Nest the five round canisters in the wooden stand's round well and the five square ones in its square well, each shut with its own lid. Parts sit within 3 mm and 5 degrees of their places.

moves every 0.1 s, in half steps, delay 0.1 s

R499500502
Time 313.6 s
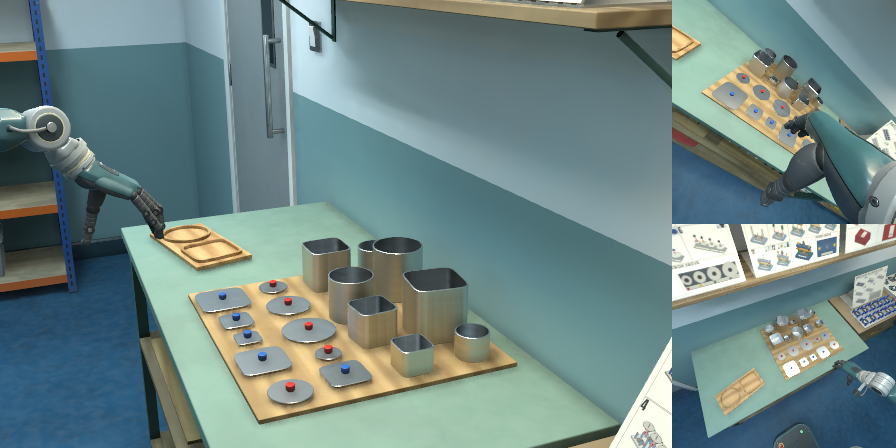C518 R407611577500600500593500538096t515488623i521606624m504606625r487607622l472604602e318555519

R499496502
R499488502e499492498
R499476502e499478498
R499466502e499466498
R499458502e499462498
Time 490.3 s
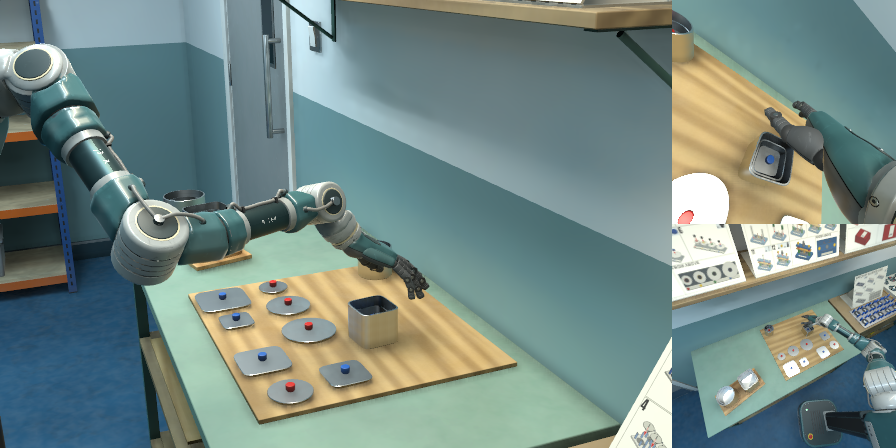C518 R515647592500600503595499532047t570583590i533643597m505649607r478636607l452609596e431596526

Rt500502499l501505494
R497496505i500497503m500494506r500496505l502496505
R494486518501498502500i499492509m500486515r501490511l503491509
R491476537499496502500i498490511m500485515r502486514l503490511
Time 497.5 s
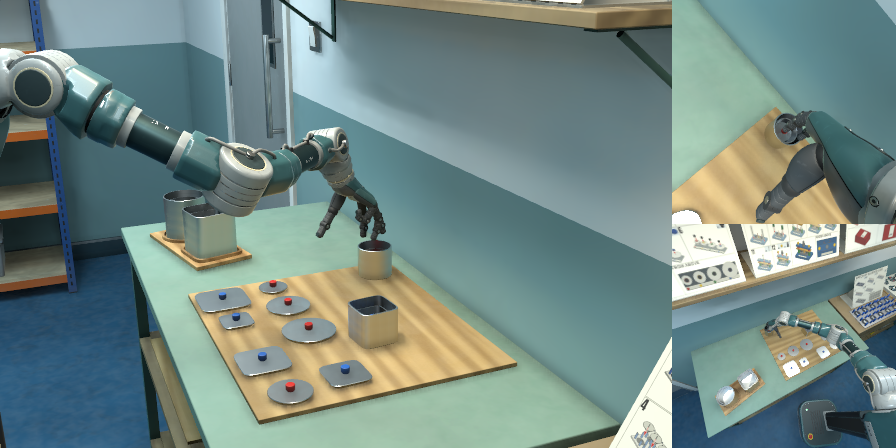C518 R504642663483598494577517561096t517474617i521598625m506640615r487599621l473533556e457587576

R496510499499500502500l499502498
R496522499497500505500
R496532499l499501500
R496532499
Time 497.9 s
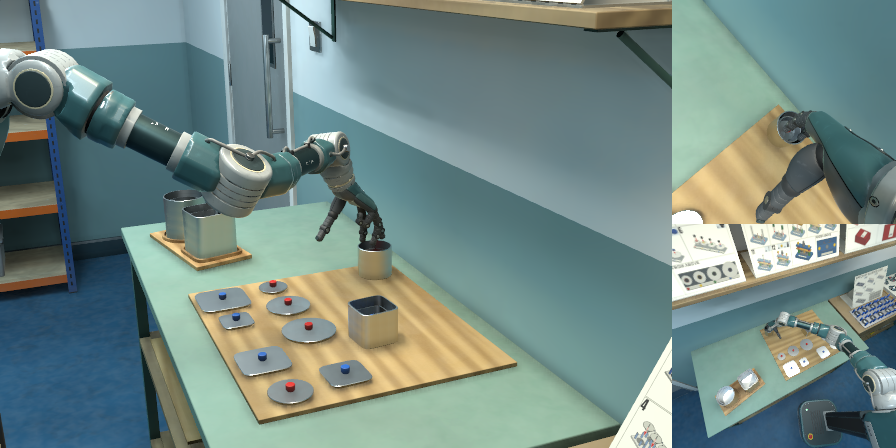C518 R504646664481598493577520561096t517474617i521598625m506640615r487599621l472536554e456588577

R498524499
R499512496l499500500
R499504496
hold
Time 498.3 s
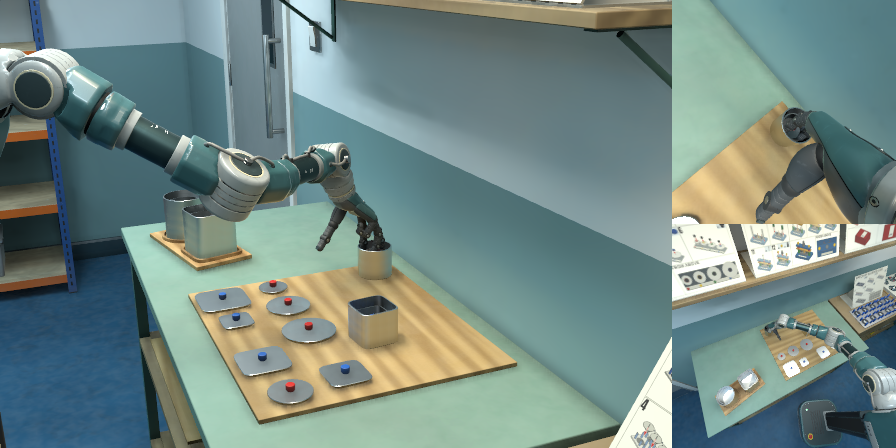C518 R504651664481598493577520561096t516473617i521598625m506640615r487599621l472536554e455590579

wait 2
Ri500492501r500489501
Ri501489502r499489501
Ri501489501r499489501
Ri501489501r499489500
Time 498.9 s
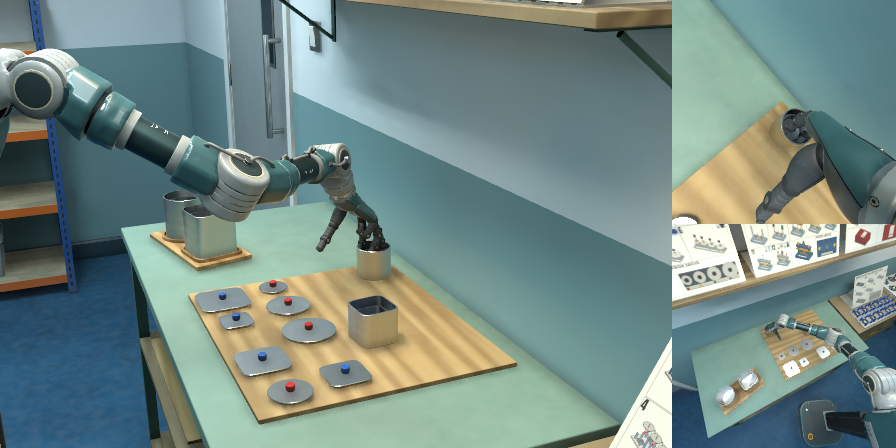C518 R504651664481598493577519561096t516473617i521591627m506640615r487590622l472536554e455590579

Ri500489500r499489500
Ri500489500r500489499
Ri500489500r500489499
Ri500489499r501489499
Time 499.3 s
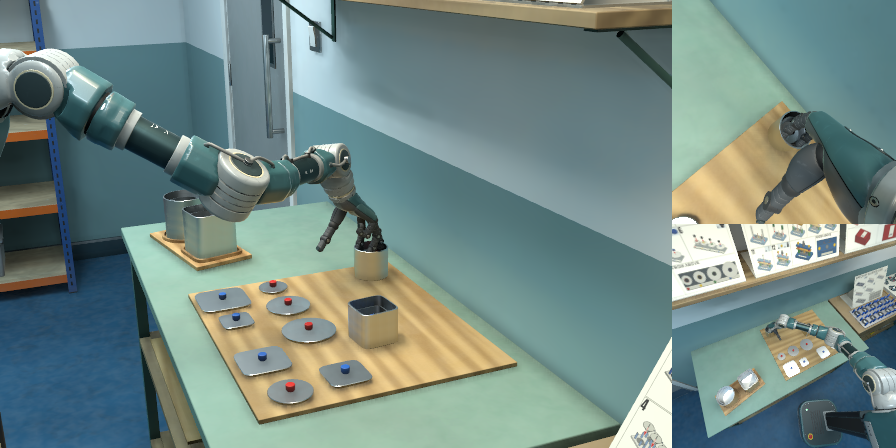C518 R504651664481598493577519561096t516473617i521583627m506635618r486583622l472536554e455590579

Ri500489499r501490499
Ri500489499r502490498
Ri500489499r502490498
Rr501490498
R497496497m500507495
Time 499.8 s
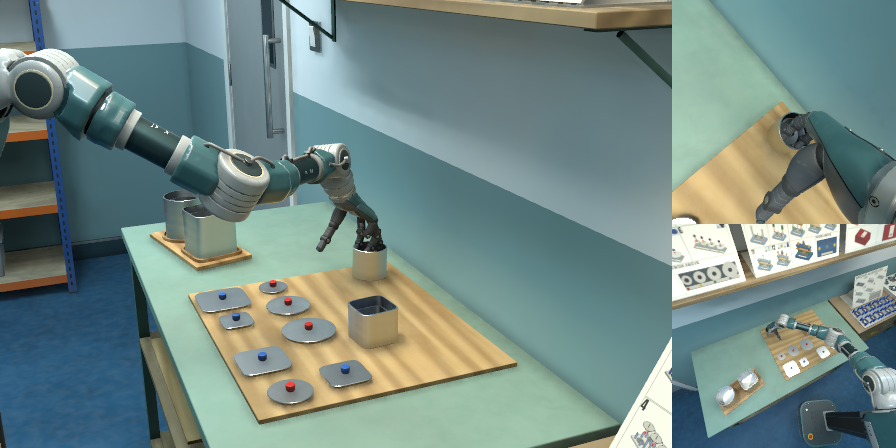C518 R504651664481598493577519561096t516473617i521579627m506632620r488578622l472536554e455590578

R497488497m500508495
R497480497i500491499m500509494
R498474499i500494499m500512493r500495499
R498474499m500513492
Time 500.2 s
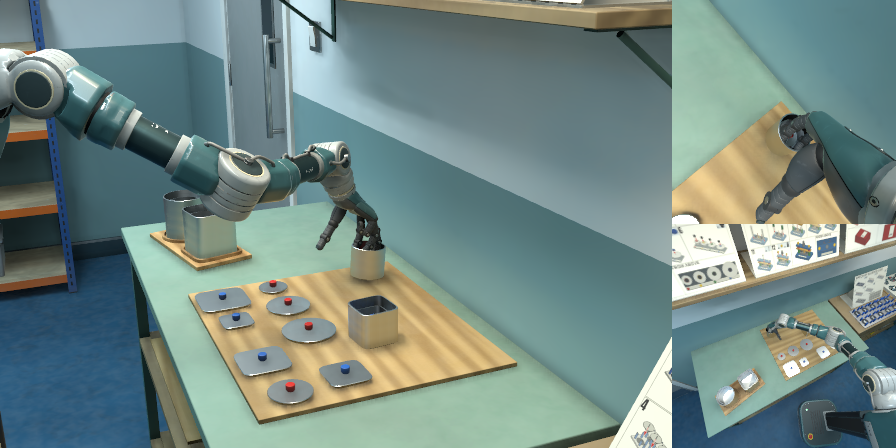C518 R504649663481598493577520561096t516473617i521576627m506629622r488575621l472536554e455590578

R498482499m500513491
R498490499m500511492
R498494499
hold
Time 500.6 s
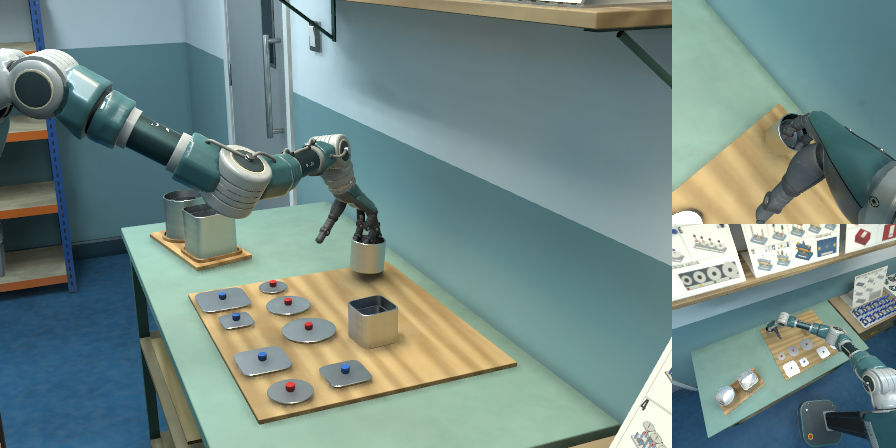C518 R504646664481598493577520561096t516473617i521577627m506629622r488575621l472536554e456588578

Rr500496499
Ri500493499r500495499
R498494499
R498482499m500512492r500494499
R498466499500498500500
R492444500499496498500
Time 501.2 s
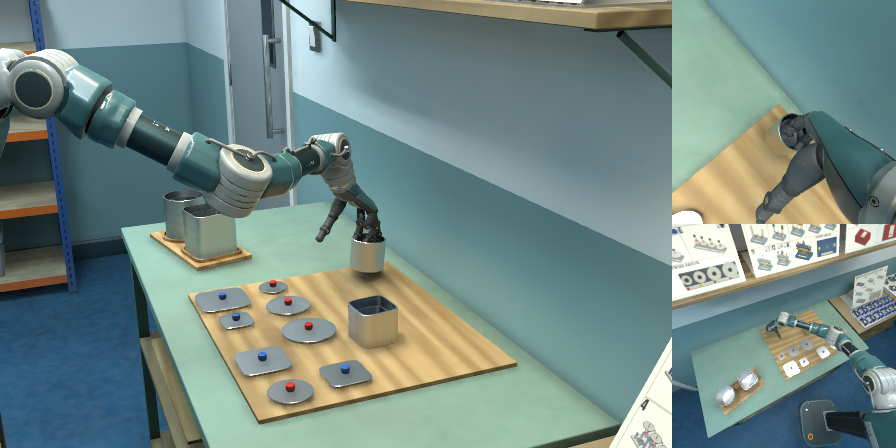C518 R504645664481598493577520561096t516473617i521577626m506629622r489575621l472536554e456588578

R485428504501494498500
R467416515502492499500i500494500
R447416528502490499500
R426432542501488498500
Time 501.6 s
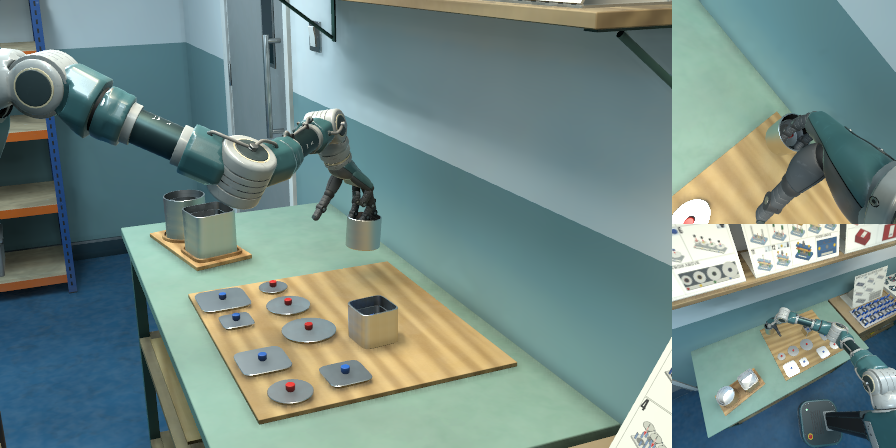C518 R501631665481598492574519564096t516473617i521577626m506629622r489575621l472536554e459583576

R414456549501486498500i500493499r500495499
R407476555502486499500
R403488556502484499500
R401492557502484499500
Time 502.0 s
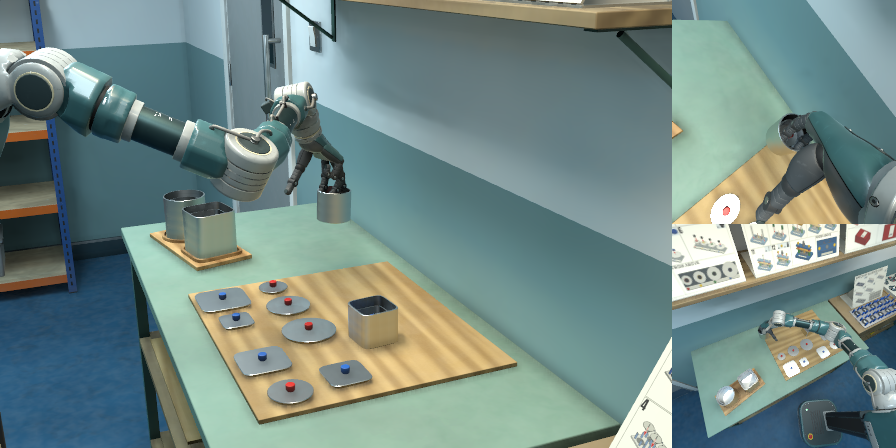C518 R484621676483598491568518571096t516473617i521577627m506629622r489575621l472536554e459582582

R401494555502484499500
R401494555503484497500
R403494556503484497500
R403492556504484499500
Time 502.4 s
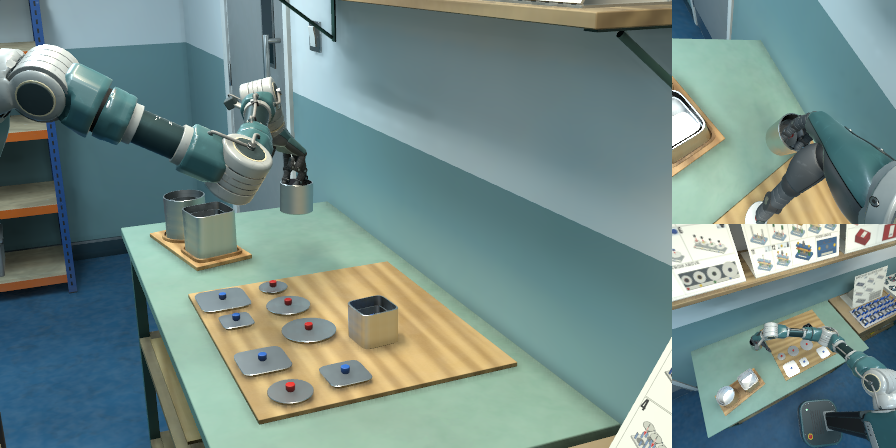C518 R463621688485598490559517579096t516473617i521577627m506629622r489575621l472536554e455587592

R401492557502482499500r500496500
R401494555501482498500
R401494555503484497500
R402494554504484499500i500494499r500495499
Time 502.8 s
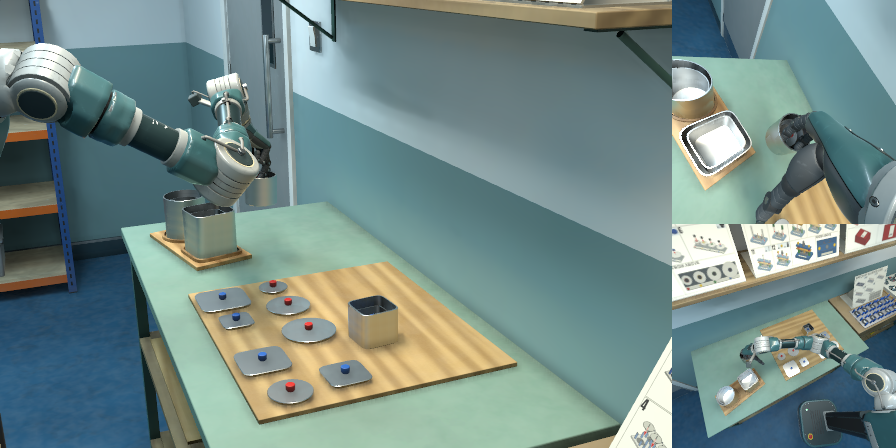C518 R442620701488599489549515586096t516473617i521577627m506629622r489575622l472536554e447592606

R403494556504486499500
R403494556503486497500
R401494555501486498500
R402494554502486499500
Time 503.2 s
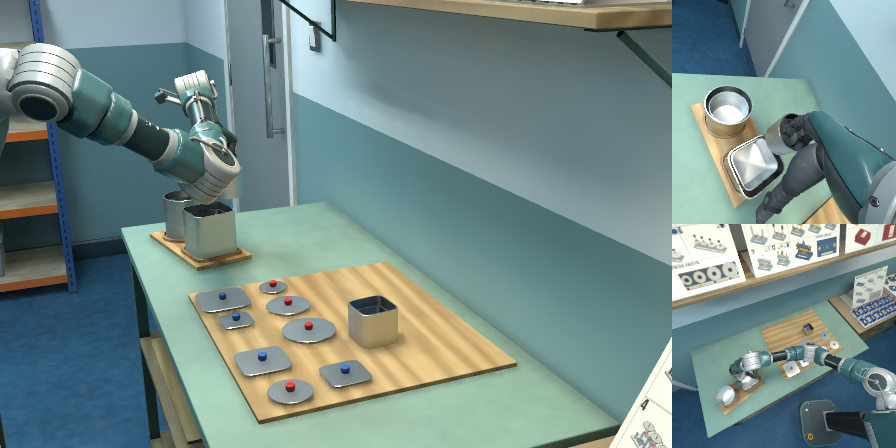C518 R422619714490599490539513591096t516473617i521577626m506629622r489575622l472536554e436594620

R404496552504488499500m500513491
R415500547504492499500
R429504539502494499500
R451508525502496499500
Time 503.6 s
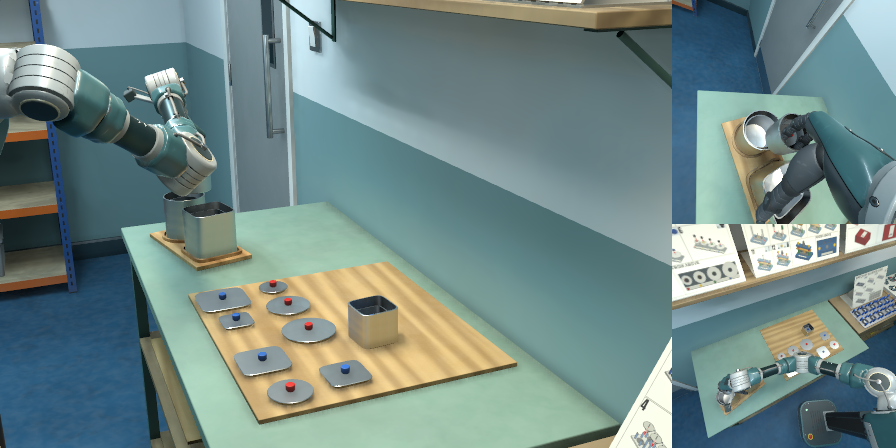C518 R402619725491599490532513594096t516473617i521577626m506630622r489575622l472536554e423593632

R469510514502496499500
R486508504
R496502499
Ri501494500
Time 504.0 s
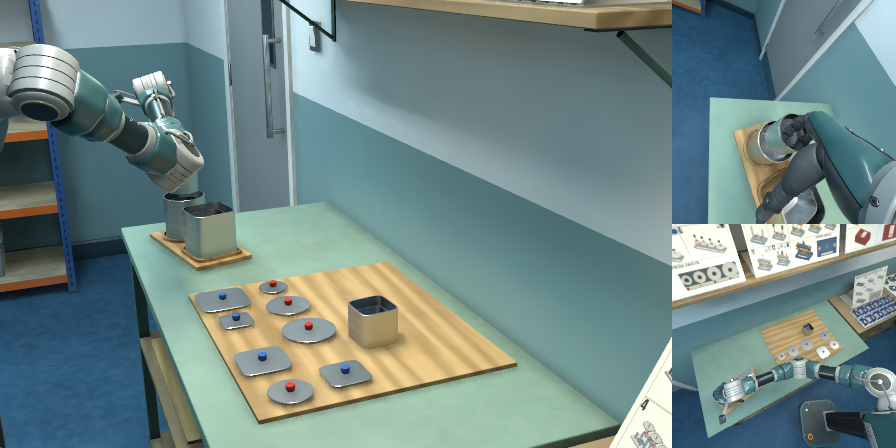C518 R395622730492599489529513595096t516473617i521577626m506630622r489576622l472536554e418593635

Rr500495500
hold
Ri500493499
hold
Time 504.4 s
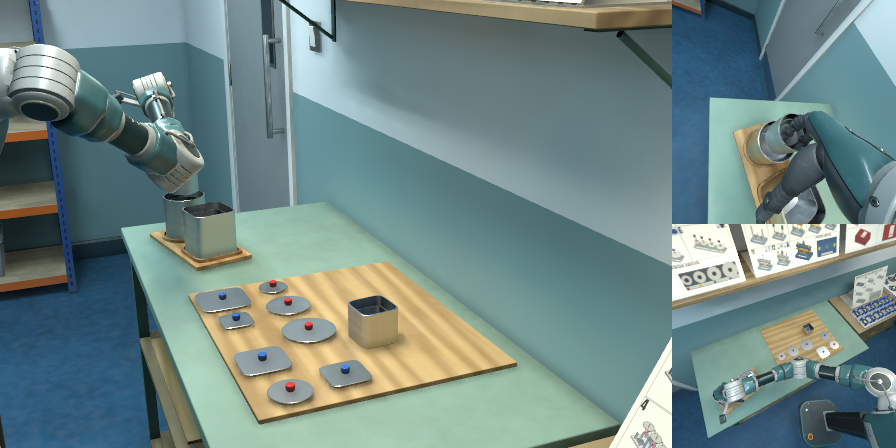C518 R395622730492599490529512595096t516473617i522578627m506630621r489576622l472536554e418593635

R497502497
R497514497501500498500
R497530495m500512492
R497542495501500498500
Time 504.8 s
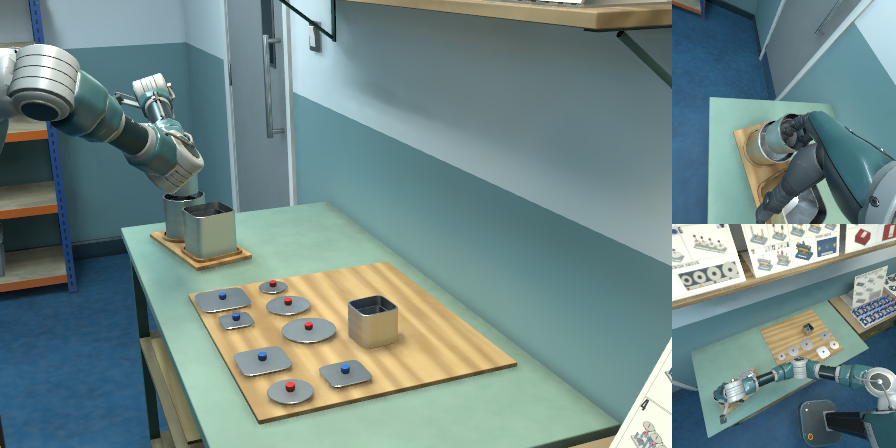C518 R395623730492599490529512595096t516473617i522578627m506630621r489576622l472536554e418594635

R497550497e499510490
R498552499
R499552498m500512491
R498552499
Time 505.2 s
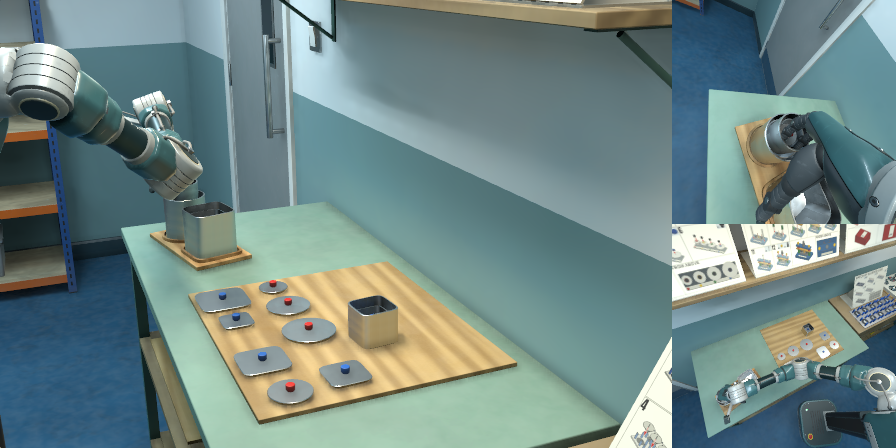C518 R395634729493599490529512595096t516473617i522577627m507630621r489576622l472536554e417597633

R499550498
R499548496i500494500m500512492
R497538497
R497526497
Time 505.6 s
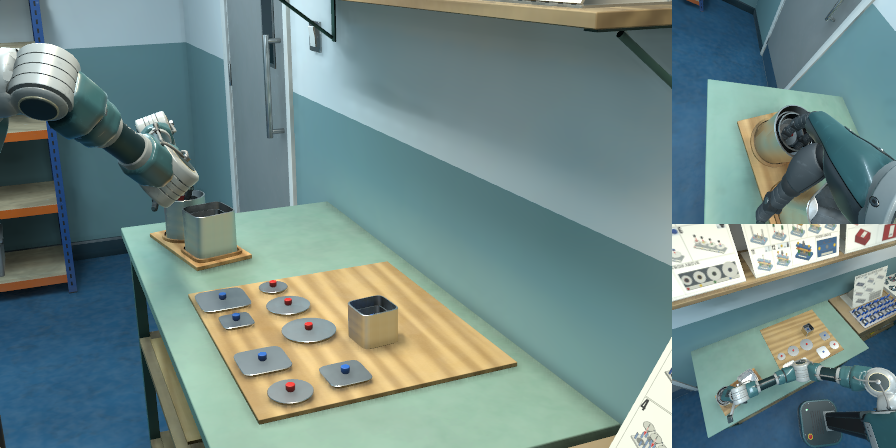C518 R395645729493599490529512595096t516473616i522577627m507630621r489576622l472536554e416600631

R497514497
R497506497
Rr499495499
hold
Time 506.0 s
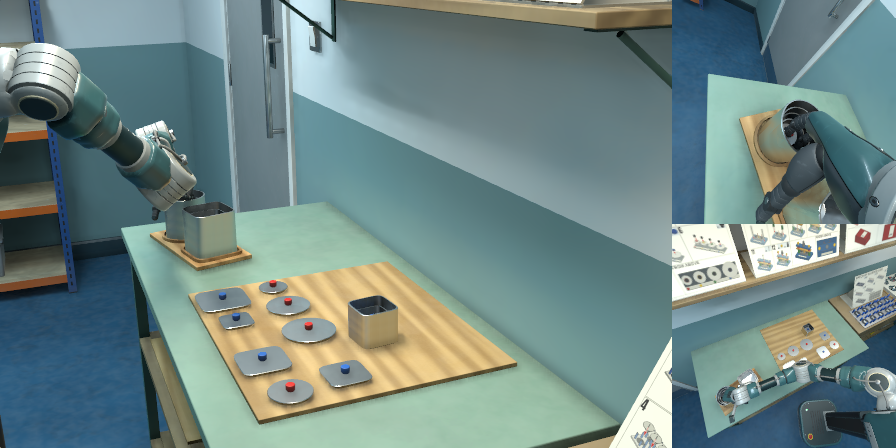C518 R395650729493599490529511595096t516473616i522578627m507630621r489576622l472536554e415601630

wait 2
Ri501500500m500502499r501500499
Ri500511500r501511501
Rr502511501
Ri499511499r501511500
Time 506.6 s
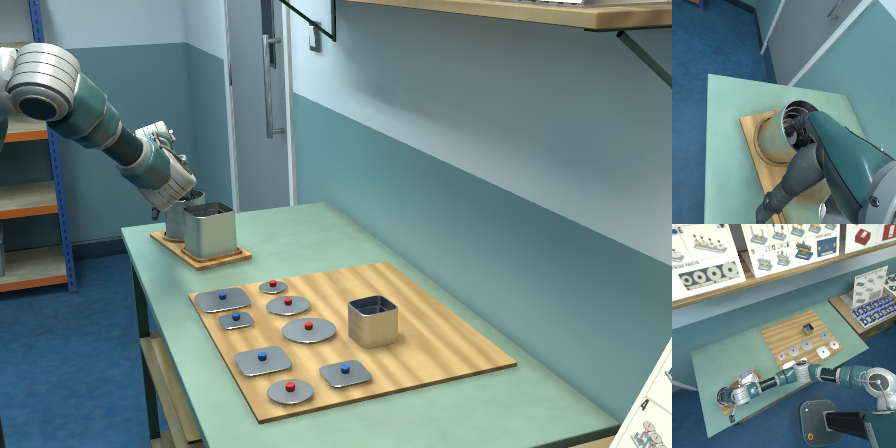C518 R395650729493599490529511595096t516473616i522580627m507631621r489579622l472536554e415601630

Ri499511499r500511499
Ri499511498r499508499
Ri500503500
Ri501499501r499501500
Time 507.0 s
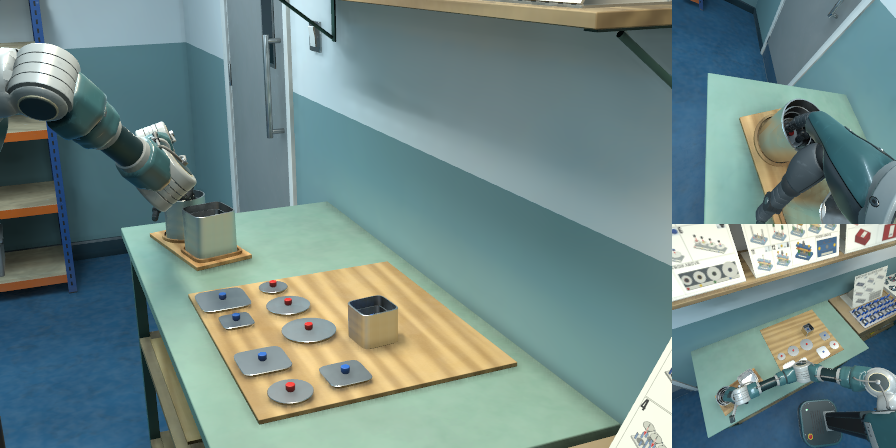C518 R395650729493599490529511595096t516473616i521595626m507632620r490594622l472536554e415601630

Ri501496501
hold
hold
R499478496
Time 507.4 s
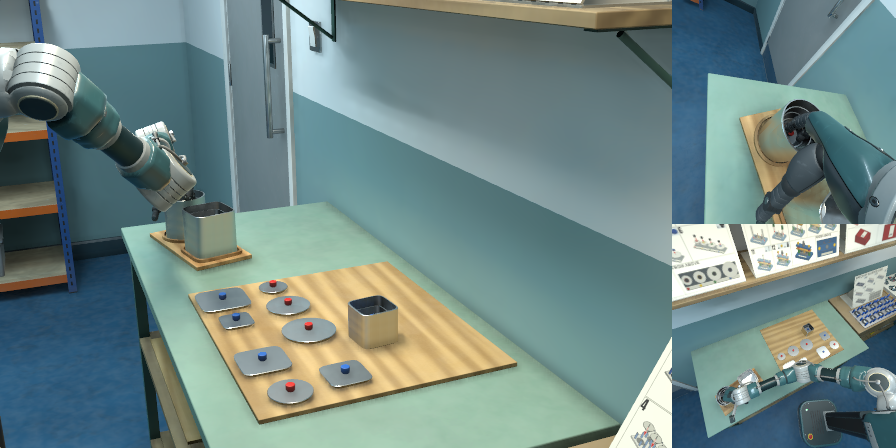C518 R395650729493599490529511595096t516473616i522592627m507632620r489595622l472536554e415601630

R497456495
R497428495i500501500
R499410498i500502499r499500500
R512408507i499502499
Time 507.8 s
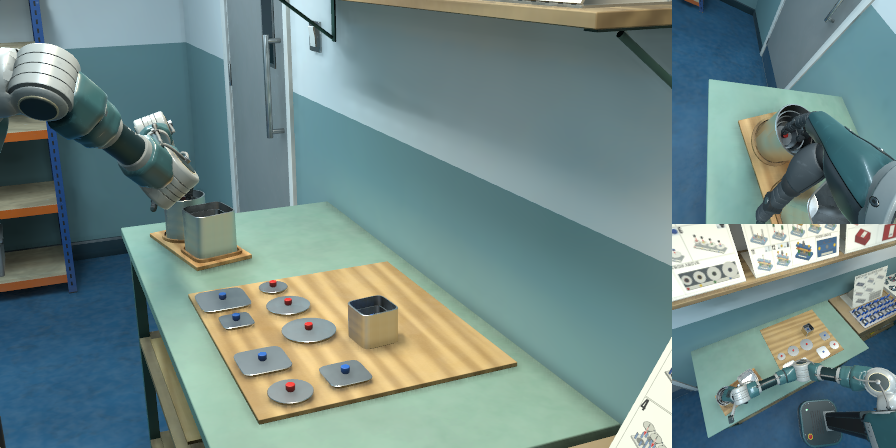C518 R394642728493599491529511595096t516473616i522592627m507632620r489595622l472536554e416600631

R525420516
R528442520
R525462518
R515482511
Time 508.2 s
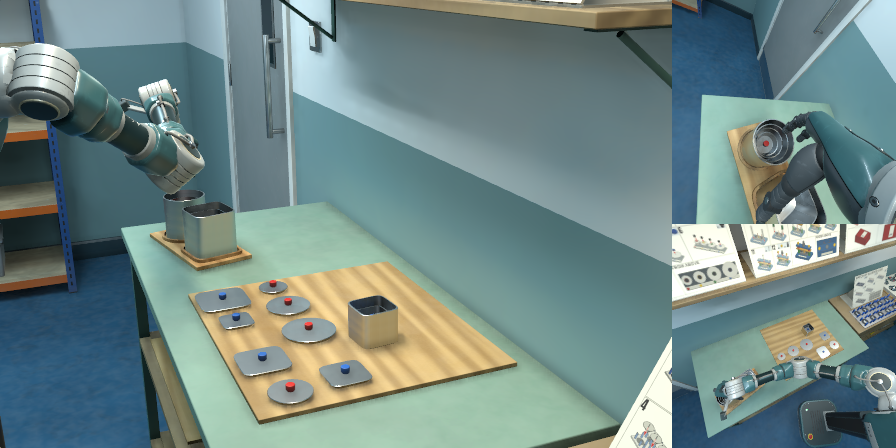C518 R399625732493599491529511595096t516473616i521594626m507632620r488595622l472536554e419593635

R505492503
hold
hold
R507488486t537533506i507507496m499482508r495509500l501503529
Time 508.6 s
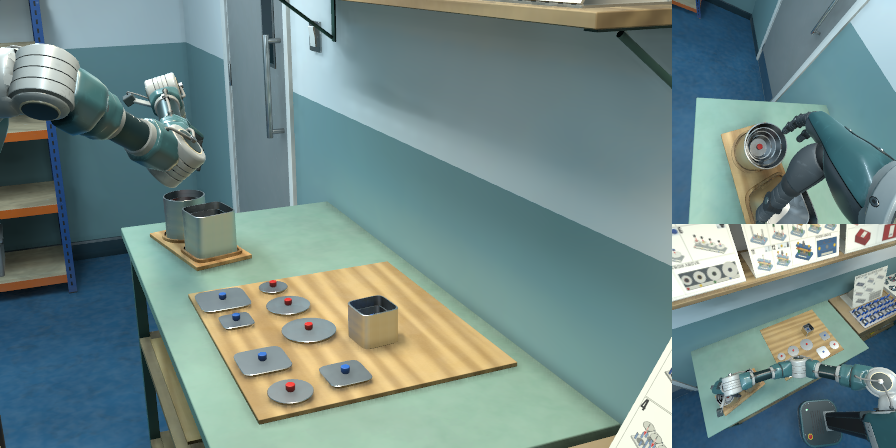C518 R401623733493599490529511595096t516473616i521594626m507632620r488595622l472536554e419591636

R519480468t559573493i509524490m499495503r493523495l493535551
R537484443t548605471i510533485m499510494r493529491l484572540e552508460
R550494423i505524489m500519489r496526489l479569515
R559502410t497546477i503515491r498516491l483538493
